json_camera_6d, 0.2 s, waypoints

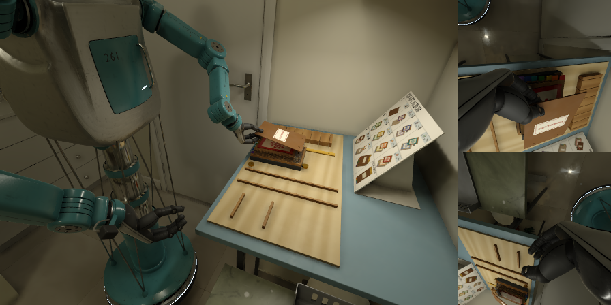R -121 156 561, 86 -25 44, -3 84 54, 24, tips 15 27 124, 21 67 125, 5 66 125. L 124 -80 925, 92 -7 39, 19 -79 -58, 0, tips 15 -40 124, 21 -51 125, 5 -51 125. Base. Camera 540, -1 -85 -52
{"right": {"position": [-0.121, 0.156, 0.561], "rotation": [0.509, 0.480, -0.714, -0.032, 0.840, 0.542], "gripper": 0.024, "thumb": [0.015, 0.027, 0.124], "index": [0.021, 0.067, 0.125], "middle": [0.005, 0.066, 0.125]}, "left": {"position": [0.124, -0.080, 0.925], "rotation": [-0.351, -0.609, 0.711, 0.191, -0.790, -0.583], "gripper": 0.000, "thumb": [0.015, -0.040, 0.124], "index": [0.021, -0.051, 0.125], "middle": [0.005, -0.051, 0.125]}, "base": [0.000, 0.000, 0.000]}

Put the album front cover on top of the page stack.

{"right": {"position": [-0.121, 0.156, 0.561], "rotation": [0.509, 0.480, -0.715, -0.032, 0.840, 0.542], "gripper": 0.025, "thumb": [0.015, 0.027, 0.124], "index": [0.021, 0.067, 0.125], "middle": [0.005, 0.066, 0.125]}, "left": {"position": [0.124, -0.077, 0.926], "rotation": [-0.352, -0.602, 0.716, 0.182, -0.795, -0.579], "gripper": 0.000, "thumb": [0.020, -0.077, 0.103], "index": [0.019, -0.026, 0.110], "middle": [0.005, -0.036, 0.116]}, "base": [0.000, 0.000, 0.000]}
